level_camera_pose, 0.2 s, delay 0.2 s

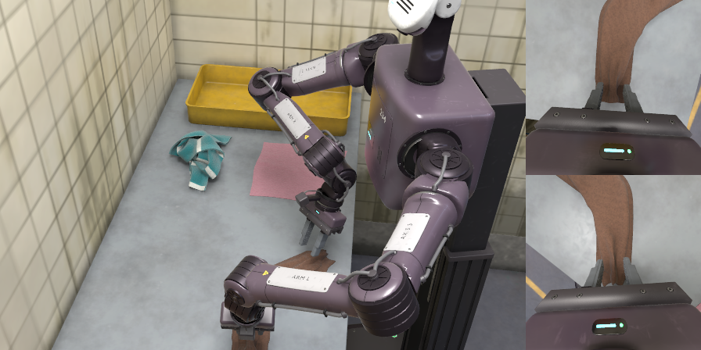R 118 1197 1170, -30 93 -21, -59 0 81, 36. L -28 1201 920, 2 92 38, 100 0 -6, 36. Base. Camera 1266, 0 64 77, 100 0 0
R529799542470593479441500581036 L493800480502592538600500494036 B500500500

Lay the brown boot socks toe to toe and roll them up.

R523786538489598486414498551040 L494790477501596528600500498036
